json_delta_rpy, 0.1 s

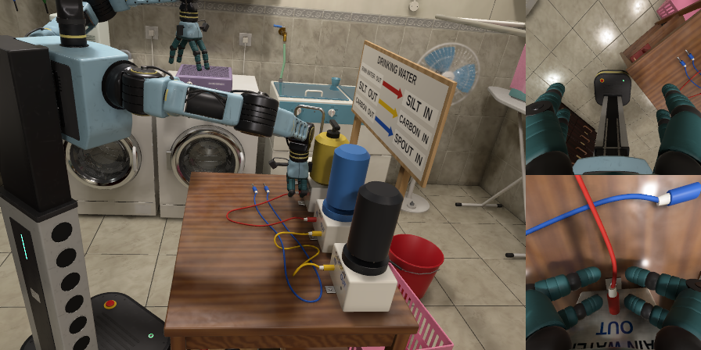R 470 -469 27, 2 -3 -100, 81 59 0, 23, tips 19 -20 109, 19 19 109, -19 20 109, -19 -20 109. L 455 -7 373, 0 0 -100, 0 -100 0, 112, tips 19 66 131, 19 -66 131, -19 -66 131, -19 66 131. Base. Camera -528 -985 652, 75 49 -45, 58 -81 8

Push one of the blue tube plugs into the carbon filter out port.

{"right": {"position": {"x": -13.7, "y": 14.0, "z": 7.5}, "rotation": {"roll": 0.0, "pitch": 0.0, "yaw": 4.1}}}
